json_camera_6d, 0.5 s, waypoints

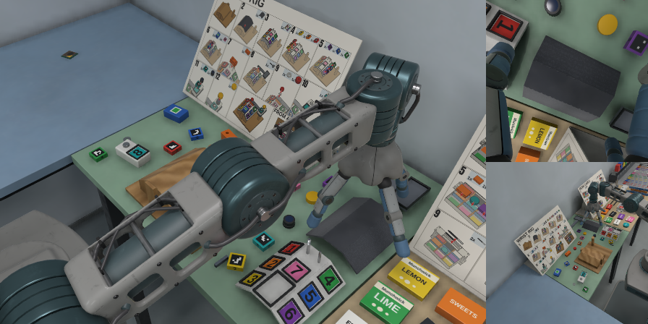R 209 77 896, 0 74 67, 92 -26 29, 160, tips 0 -93 158, 124 0 138, 0 93 158, -124 0 138. Base. Camera 747, -1 -74 -67
{"arm": {"position": [0.209, 0.077, 0.896], "rotation": [-0.385, -0.619, 0.685, 0.923, -0.257, 0.286], "gripper": 0.160, "thumb": [0.000, -0.093, 0.158], "index": [0.124, 0.000, 0.138], "middle": [0.000, 0.093, 0.158], "ring": [-0.124, 0.000, 0.138]}, "base": [0.000, 0.000, 0.000]}

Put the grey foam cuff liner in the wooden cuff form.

{"arm": {"position": [0.214, 0.116, 0.936], "rotation": [-0.363, -0.624, 0.692, 0.932, -0.251, 0.262], "gripper": 0.160, "thumb": [0.000, -0.093, 0.158], "index": [0.123, 0.000, 0.139], "middle": [0.000, 0.093, 0.158], "ring": [-0.123, 0.000, 0.139]}, "base": [0.000, 0.000, 0.000]}
